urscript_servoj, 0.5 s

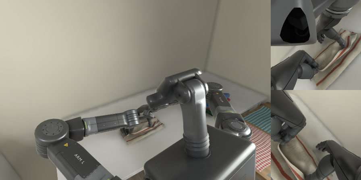R joints 103 47 -87 122 53 -73 67, 532 -122 21, 5 1 -100, 97 23 5, 96, tips 15 -7 123, 21 104 124, 4 104 125, -13 105 121, -28 103 103. L joints 123 23 -105 120 59 -71 89, 489 -5 33, 2 0 -100, -96 28 -2, 0, tips 13 -47 123, 22 -50 125, 2 -51 125, -12 -47 122, -27 -49 109. Torso joints 117. Base. Camera -58 285 675, 73 -45 -51, -55 -84 -5
servoj([1.7981, 0.8247, -1.5259, 2.1342, 0.9183, -1.2781, 1.1609]) # right
rq_move(1) # right
set_thumb([0.015, -0.007, 0.123]) # right
set_index([0.021, 0.104, 0.124]) # right
set_middle([0.004, 0.104, 0.125]) # right
set_ring([-0.013, 0.105, 0.121]) # right
set_little([-0.028, 0.103, 0.103]) # right
servoj([2.1424, 0.4041, -1.8359, 2.0957, 1.0374, -1.2331, 1.5580]) # left
rq_move(255) # left
set_thumb([0.013, -0.047, 0.123]) # left
set_index([0.022, -0.050, 0.125]) # left
set_middle([0.002, -0.051, 0.125]) # left
set_ring([-0.012, -0.047, 0.122]) # left
set_little([-0.027, -0.049, 0.109]) # left
set_torso([0.117])
set_base([0.000, 0.000, 0.0000])

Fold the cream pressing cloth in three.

servoj([1.7922, 0.8540, -1.5171, 2.2020, 0.8439, -1.3104, 1.2370]) # right
rq_move(0) # right
set_thumb([0.015, -0.010, 0.124]) # right
set_index([0.022, 0.104, 0.125]) # right
set_middle([0.004, 0.105, 0.125]) # right
servoj([2.1570, 0.4072, -1.8221, 2.1382, 1.0250, -1.2661, 1.5998]) # left
set_thumb([0.020, -0.078, 0.104]) # left
set_index([0.018, -0.028, 0.115]) # left
set_middle([0.005, -0.040, 0.120]) # left
set_ring([-0.012, -0.048, 0.122]) # left
set_little([-0.028, -0.049, 0.109]) # left
set_base([0.000, 0.000, -0.0001])
